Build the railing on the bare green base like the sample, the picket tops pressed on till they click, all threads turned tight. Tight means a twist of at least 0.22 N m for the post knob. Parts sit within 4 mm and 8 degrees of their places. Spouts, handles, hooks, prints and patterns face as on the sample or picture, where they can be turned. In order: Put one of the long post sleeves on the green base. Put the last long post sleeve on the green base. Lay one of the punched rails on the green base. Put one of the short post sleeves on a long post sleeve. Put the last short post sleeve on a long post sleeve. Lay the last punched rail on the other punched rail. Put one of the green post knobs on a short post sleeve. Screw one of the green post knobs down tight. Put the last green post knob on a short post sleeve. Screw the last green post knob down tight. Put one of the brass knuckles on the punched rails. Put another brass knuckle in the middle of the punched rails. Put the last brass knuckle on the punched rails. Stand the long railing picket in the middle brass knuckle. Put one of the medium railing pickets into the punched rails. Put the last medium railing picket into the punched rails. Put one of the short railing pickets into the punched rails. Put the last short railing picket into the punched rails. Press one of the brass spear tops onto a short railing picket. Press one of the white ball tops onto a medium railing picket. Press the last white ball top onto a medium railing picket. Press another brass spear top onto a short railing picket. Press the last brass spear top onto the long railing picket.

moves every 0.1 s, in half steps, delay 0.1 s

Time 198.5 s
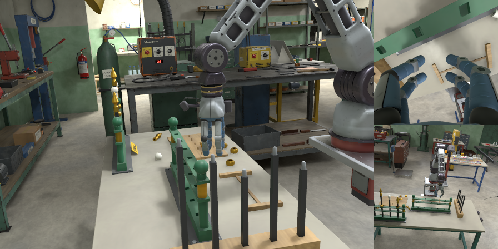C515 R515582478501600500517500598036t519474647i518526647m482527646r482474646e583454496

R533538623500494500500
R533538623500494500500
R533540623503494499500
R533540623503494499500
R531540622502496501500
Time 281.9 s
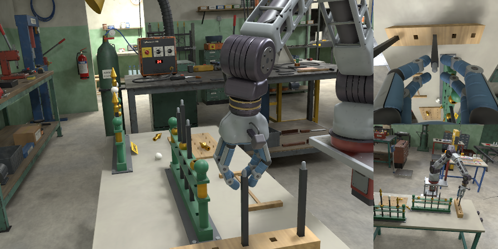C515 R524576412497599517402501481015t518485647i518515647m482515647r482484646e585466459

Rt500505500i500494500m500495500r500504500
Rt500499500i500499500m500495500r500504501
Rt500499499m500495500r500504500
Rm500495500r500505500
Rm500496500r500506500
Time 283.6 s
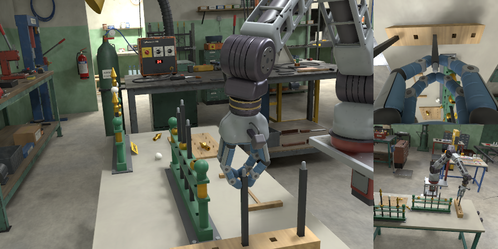C515 R523575412497599517402501481004t518489645i518510646m482504646r482495645e585466460

R501422503
R498404506
R494394510
R491390518
R488392525
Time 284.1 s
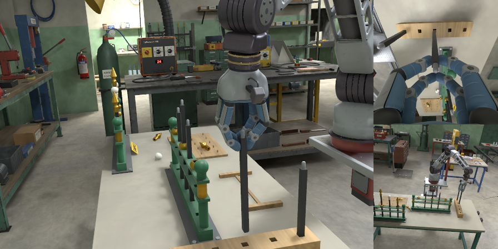C515 R523553413497599517402500481004t518489645i518510646m482504646r482495645e590460466

R482400534
R478408545
R471426557
R464446568
R459472574
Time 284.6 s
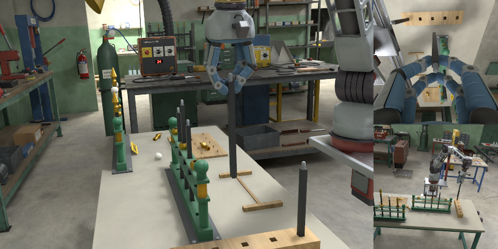C515 R518527424497599516402501481004t518489645i518510646m482504646r482495645e593455474

R457488580
R455498581
R458502578
R464500568
R469498555
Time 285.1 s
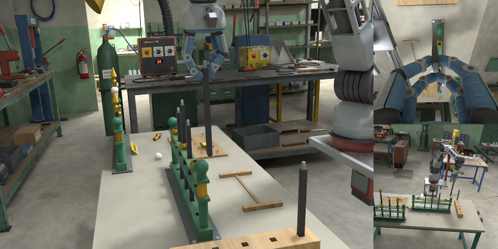C515 R506524445498599516402501481004t518489645i518510646m482504646r482495645e590453483

R476500544
R482506534
R490518520
R495528507502500501500
R499520502
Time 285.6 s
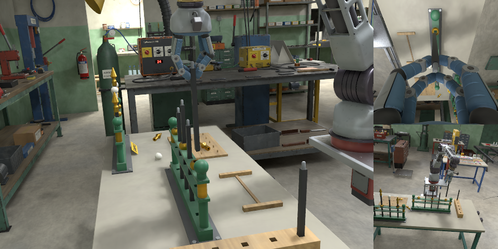C515 R501526456498599516402501481004t518489645i518510646m482504646r482495645e588453487

hold
hold
hold
R498500499
R496502499
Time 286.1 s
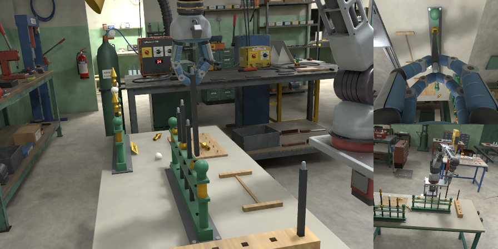C515 R500528456497598517402501481004t518489645i518510646m482504646r482495645e588453486

R498504499
R500504500
R498502499
R496502499
hold
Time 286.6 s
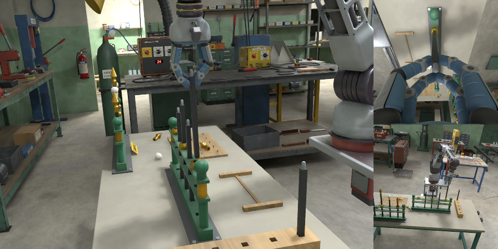C515 R500530456497598517402501481004t518489645i518510646m482504646r482495645e587454486

hold
hold
hold
R500500500
R498502499
R498504499
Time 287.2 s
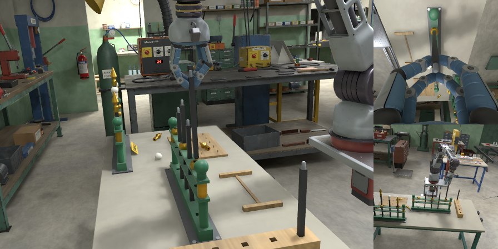C515 R499530456497598517402501481004t518489645i518510646m482504646r482495645e587454486

hold
R501502498
R501504498
R501508498
R500508500
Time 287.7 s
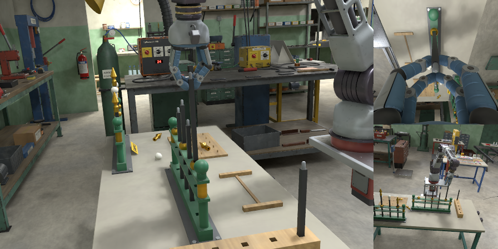C515 R499531456497598517402501481004t518489645i518510646m482504646r482495645e586454486

R500508500
R500506500
hold
hold
hold
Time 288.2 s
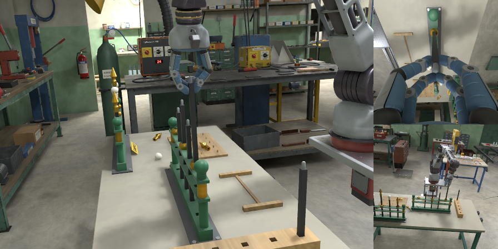C515 R499533456497598517402501481004t518489645i518510646m482504646r482495645e586454485

R502500501
R504504501499500504500
R506508502
R506508502
R502510501
R500510500
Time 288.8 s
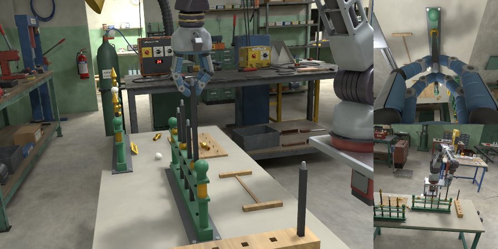C515 R500535456496598517402499481004t518489645i518510646m482504646r482495645e588453486

R500510500
R500510500
R500508500
R500506500
hold
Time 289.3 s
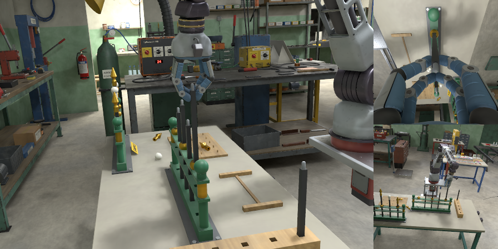C515 R500538456496598517402499481004t518489645i518510646m482504646r482495645e587454486

hold
hold
R500520500
R500544500
R500560500
R500562500
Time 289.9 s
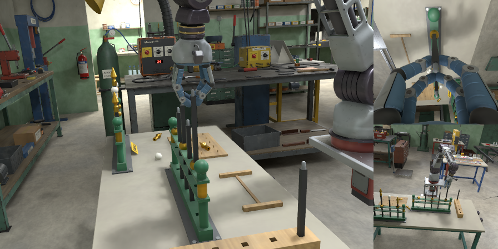C515 R500543456496598517402499481004t518489645i518510646m482504646r482495645e586454485

R500566500
R500564500
R500560500
R500554500
R500544500
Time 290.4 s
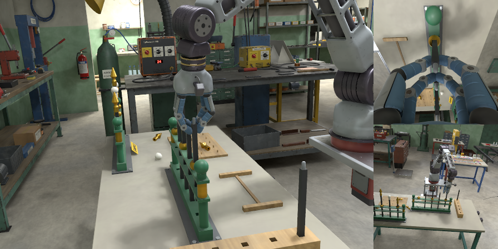C515 R500561456496598517402499481004t518489645i518510646m482504646r482495645e581458483

R500534500
R500518500
hold
hold
hold
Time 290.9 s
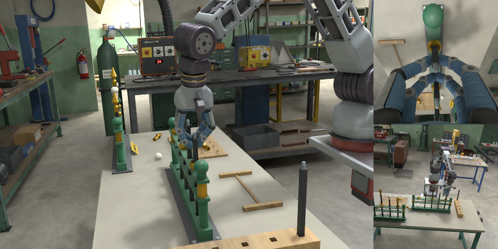C515 R500569456496598517402499481004t518489645i518510646m482504646r482495645e579460482

R500502500
R500508500
R500510500
R500508500
R500508500
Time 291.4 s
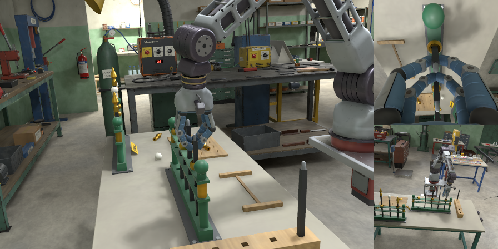C515 R500570456496598517402499481004t518489645i518510646m482504646r482495645e578460481

R500510500
R500510500
R500508500
R500508500
R500508500
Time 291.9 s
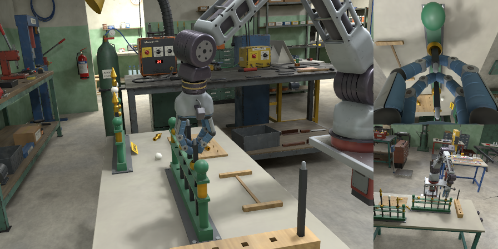C515 R500573456496598517402499481004t518489645i518510646m482504646r482495645e577461481

R500508500
R500508500
R500508500
R500508500
R502506501
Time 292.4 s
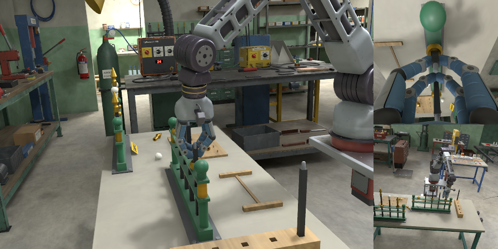C515 R500575456496598517402499481004t518489645i518510646m482504646r482495645e576462480

R500498500
hold
R500500500
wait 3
Rt500527484i500460473m500462471r500536473
R502500501t500510496i500484493m500485493r500514493
Rt500499500i500500501m500499500r500501500
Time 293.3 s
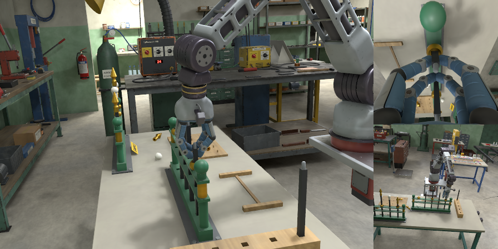C515 R500575456496598517402499481005t518489645i518510646m482504646r482495645e576462480

Ri500501500m500501500r500500499
Rt500500499r500500499
R500502500t500500499i500500499m500500499r500500499
Rt500498499i500502499m500502499r500498499
Rt500493500i500507499m500508499r500492500
Rt500488501i500510500m500513500r500488501
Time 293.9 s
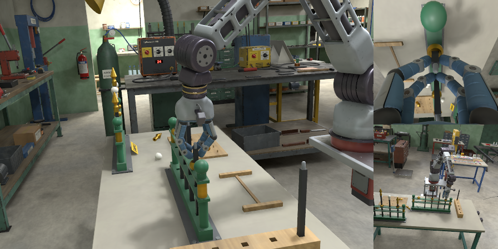C515 R500575456496598517402499481012t518486645i518513646m482508646r482492645e576462480

Rt500492501i500507500m500512501
Rt500497501r500493501
Rt500502501
R500496500r500498500
R500474500m500501500
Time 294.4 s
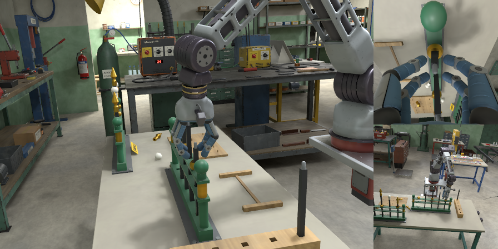C515 R500575456496598517402499481027t518478647i518521646m482520646r482480646e576462480

R506450496m500501500r500498500
R536440476m500501500r500499500
R569448452
R593464436
R602482429
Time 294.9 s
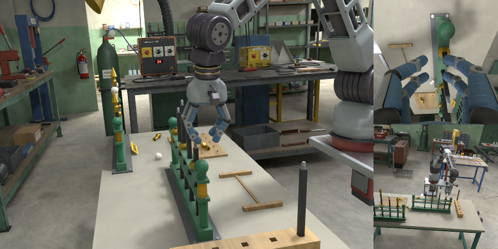C515 R510563449495598517402499481026t518479647i518521646m482521646r482479646e585456481

R607488427501500498500
R610488425
R610490425500500496500
R607490427
R601492431
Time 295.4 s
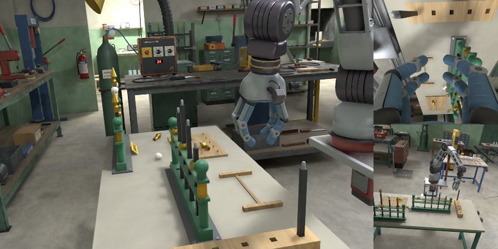C515 R539560429497598518402500481026t518479647i518521646m482521646r482479646e600451477

R592498438
R559520459
R525536482
R504528495
R500510500
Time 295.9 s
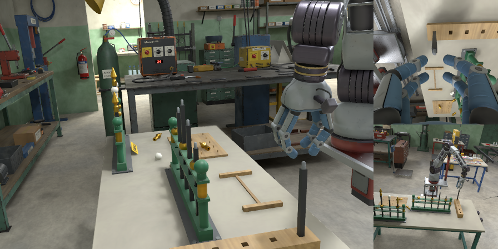C515 R556564417497598518402500481026t518479647i518521646m482521646r482479646e607450471

hold
hold
R500514500500498500500
R500530500
R500538500
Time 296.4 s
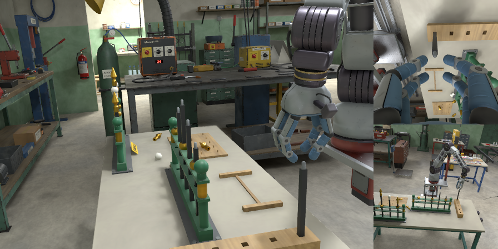C515 R556566417497598517402500480026t518479647i518521646m482521646r482479646e606451471

R499538502
R500534500
R500528500
R502516501
hold
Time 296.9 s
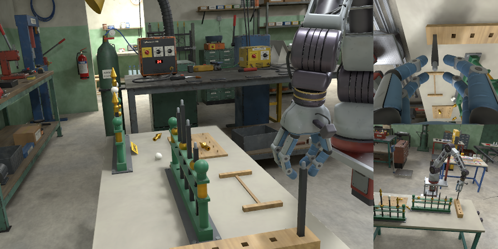C515 R556575418497598518402501480026t518479647i518521646m482521646r482479646e603453467

hold
Rt500502500i500499500m500499500r500501500
Rt500505500i500496500m500495500r500504500
Rt500505500
Rt500505500i500496500m500495500r500504500
Rt500505500i500496500m500495500r500504500
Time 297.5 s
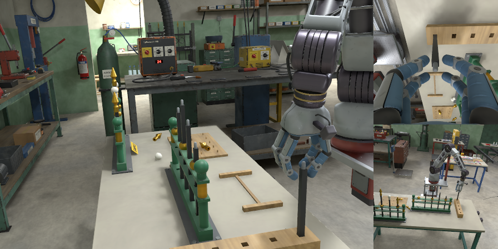C515 R556575418497598517402500480020t518483647i518519646m482518647r482481646e603454467

Rt500505500i500496500m500495500r500504500
Rt500505500i500496500m500495500r500504500
Rt500505500i500496500m500495500r500504500
Rt500501500i500501500m500495500r500504500
Rm500495500r500504500
